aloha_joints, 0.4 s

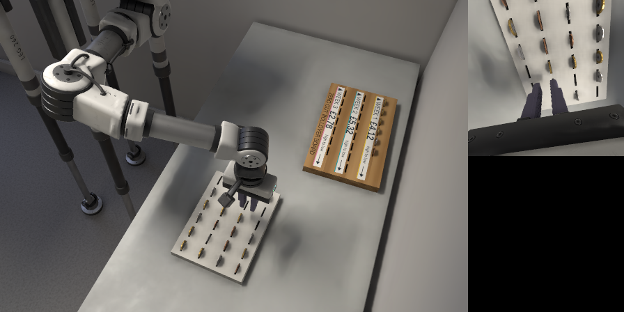R joints 80 103 -102 109 -81 75 109, 663 -217 70, 0 0 -100, -99 -12 0, 16. Torso joints 608. Base. Camera 897 -682 978, -30 51 -81, 86 51 0
[1.396, 1.796, -1.777, 1.898, -1.412, 1.308, 1.906, 0.14, 0.608, 0.000, 0.000, 0.000]

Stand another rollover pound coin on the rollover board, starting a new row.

[1.433, 1.781, -1.804, 1.895, -1.435, 1.290, 1.873, 0.14, 0.608, 0.000, 0.000, 0.000]
